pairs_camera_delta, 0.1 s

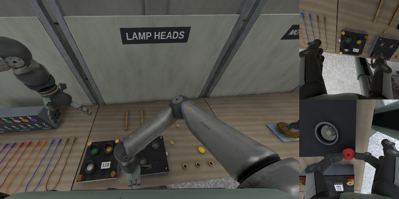R -86 429 593, 0 69 73, 13 72 -68, 23, tips 0 -23 129, 23 82 143, 0 18 130, -23 85 142. L -382 76 495, 0 69 72, 98 -13 13, 126, tips 0 76 145, 23 -74 147, 0 -74 147, -23 -74 147. Base. Camera 802, 0 -69 -73

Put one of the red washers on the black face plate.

R: position x=+0 y=+6 z=+6 grip=-15 thumb thumb_x=+0 thumb_y=+3 thumb_z=-2 index index_x=+0 index_y=+0 index_z=+0 middle middle_x=+0 middle_y=-5 middle_z=-2 ring ring_x=+0 ring_y=+0 ring_z=+0 | L: position x=+0 y=+0 z=+0 | base forward=+0 left=+0 turn_left=+0.0
